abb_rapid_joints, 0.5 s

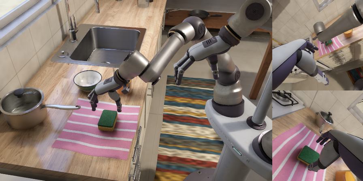R joints -20 39 83 -60 55 81, 655 -175 93, 0 0 -100, 85 -52 0, 88, tips 17 -1 137, 27 103 138, 5 104 138, -17 104 134. L joints -54 9 89 -33 67 36, 392 23 314, 0 0 -100, -93 36 0, 106, tips 17 12 136, 28 -115 137, 6 -116 138, -18 -116 134. Camera 815 556 781, -29 -72 -63, -93 37 0
T_ROB_R: MoveAbsJ [-20.3,38.9,82.5,-60.4,54.7,81.4], vmax, fine, tool0;
T_ROB_R: g_MoveTo 87.5;
T_ROB_R: Set_thumb [16.6,-0.6,136.8];
T_ROB_R: Set_index [27.3,103.0,137.8];
T_ROB_R: Set_middle [5.5,103.9,137.8];
T_ROB_R: Set_ring [-16.6,104.2,134.0];
T_ROB_L: MoveAbsJ [-54.3,9.4,89.2,-32.6,66.9,36.0], vmax, fine, tool0;
T_ROB_L: g_MoveTo 105.6;
T_ROB_L: Set_thumb [16.5,12.1,135.8];
T_ROB_L: Set_index [28.4,-114.9,137.3];
T_ROB_L: Set_middle [5.5,-115.6,137.8];
T_ROB_L: Set_ring [-17.6,-116.1,133.8];

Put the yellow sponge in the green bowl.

T_ROB_R: MoveAbsJ [-17.1,40.9,91.9,-70.8,47.4,93.9], vmax, fine, tool0;
T_ROB_R: g_MoveTo 87.9;
T_ROB_R: Set_thumb [16.7,-0.9,136.8];
T_ROB_R: Set_index [26.9,103.2,137.8];
T_ROB_R: Set_middle [5.5,104.1,137.8];
T_ROB_R: Set_ring [-16.1,104.2,134.0];
